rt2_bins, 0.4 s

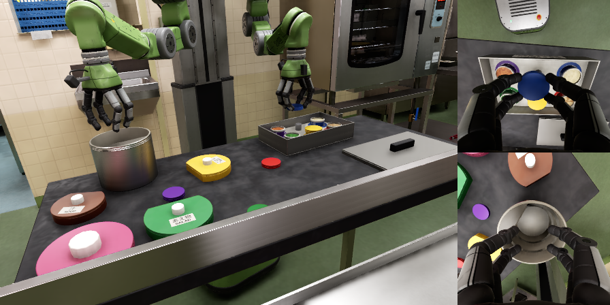R 353 -522 167, 0 0 -100, -85 -53 0, 46, tips 19 -31 147, 18 31 147, -18 31 146, -18 -31 147. L 425 57 115, 0 -1 -100, 14 99 -1, 36, tips 19 26 146, 18 -27 145, -18 -26 146, -18 26 145. Base. Camera 1144 -657 376, -79 48 -39, 54 84 -7

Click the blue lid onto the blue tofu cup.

0 128 128 128 128 128 128 162 128 128 128 128 128 128 128 128 128 128 128 128 139 185 123 128 128 128 212 128 128 128 129 128 128 129 129 127 129 128 129 128 128 128
